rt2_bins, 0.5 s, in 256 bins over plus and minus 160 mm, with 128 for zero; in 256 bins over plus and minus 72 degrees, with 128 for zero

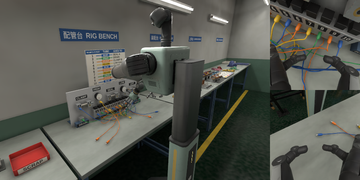R 354 -356 123, -53 42 -73, 51 85 12, 36, tips 0 -28 129, 23 103 129, 0 26 130, -23 102 129. L 525 -112 86, 53 13 -84, 31 -95 4, 42, tips 0 30 130, 23 -103 129, 0 -29 131, -23 -102 130. Base. Camera -458 796 637, 67 -68 -29, -72 -70 -2

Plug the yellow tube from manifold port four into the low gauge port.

0 145 212 125 129 122 133 183 128 128 128 128 128 128 128 128 128 128 128 128 69 217 137 131 141 185 181 128 128 128 128 128 128 128 128 128 128 128 128 128 128 128
